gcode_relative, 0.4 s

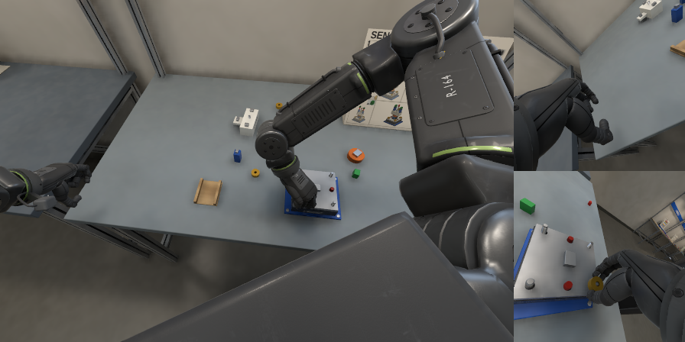R 302 -229 62, 0 -1 -100, -89 -45 0, 23, tips 13 21 105, 20 56 106, 6 57 106, -8 34 55, -18 33 50. L 491 257 132, 0 0 -100, -92 40 0, 20, tips 14 -17 90, 14 -62 92, 5 -36 62, -8 -34 55, -18 -32 50. Base. Head -23 57. Camera 118 -27 584, 50 -21 -84, -39 -92 0

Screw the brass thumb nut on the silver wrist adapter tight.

T1 G91 G1 X0.6 Y0.0 Z-0.3 A0.4 B0.0 C-16.8 S5.9
T1 M100 (thumb) 0.9 11.3 -2.7
T1 M100 (index) -1.7 -4.8 -1.4
T1 M100 (middle) -0.9 -4.6 -2.3
T1 M100 (ring) 0.0 0.0 -2.0
T1 M100 (little) -0.5 0.2 -1.6
T2 G91 G1 X0.0 Y0.0 Z0.0 A0.0 B0.0 C0.0 S20.3
